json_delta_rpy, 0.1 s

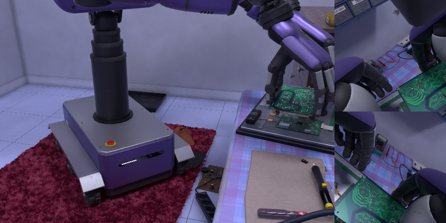R 920 233 124, -10 -9 -99, 83 54 -13, 98, tips 26 22 218, 37 148 219, 7 145 219, -21 148 213, -48 152 191. L 838 374 133, 12 -19 -98, -89 -46 -2, 134, tips 26 -2 218, 37 -162 220, 7 -162 219, -22 -164 213, -49 -165 187. Camera 1546 -536 506, -80 45 -40, 49 87 -1

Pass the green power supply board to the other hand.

{"right": {"grip": 0.50}, "left": {"position": {"x": 6.6, "y": -11.4, "z": -0.5}}}
